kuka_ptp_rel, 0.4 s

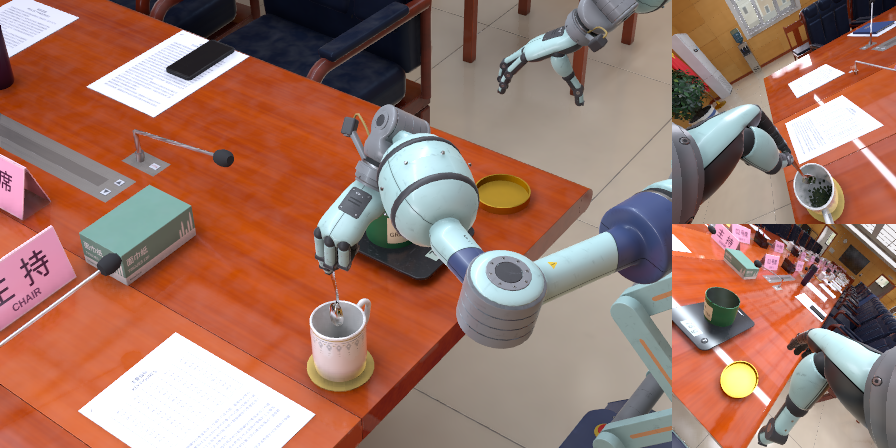R joints 101 40 -89 129 -115 81 -103, 465 -73 964, -1 0 -100, 97 26 -1, 96, tips 15 -21 117, 21 115 119, 4 116 120, -13 115 117. L joints 103 77 -92 114 58 -115 121, 463 508 985, 14 5 -99, 4 -100 -5, 0, tips 16 -41 123, 17 -53 125, 7 -45 63, -10 -44 56. Torso joints 314. Camera -331 1417 2041, 51 -59 -63, -78 -62 -5

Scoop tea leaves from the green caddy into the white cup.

R: PTP_REL {A1 -0.10, A2 0.09, A3 -0.04, A4 -0.14, A5 -0.04, A6 -0.15, A7 -0.17}
L: PTP_REL {A1 1.45, A2 -1.05, A3 5.49, A4 -14.33, A5 13.80, A6 2.91, A7 -9.22}
L: GRIP(0.3)
